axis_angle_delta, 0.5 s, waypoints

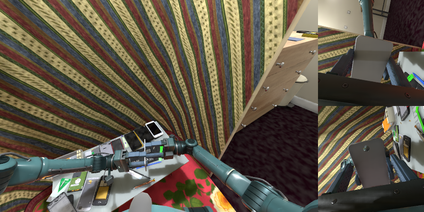R 457 1 426, 1 100 -1, 0 -1 -100, 80. L 416 21 428, -3 -100 2, 1 -2 -100, 68. Base. Camera 115 -10 955, 79 -9 -61, -12 -99 0

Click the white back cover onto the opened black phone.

right position: 0.0 -6.9 0.0; rotation: -0.80 -0.39 -0.45 0.1
left position: 3.8 2.3 -4.2; rotation: 0.77 -0.25 0.59 22.4; gripper: 6.6
base: 0.0 0.0 0.0
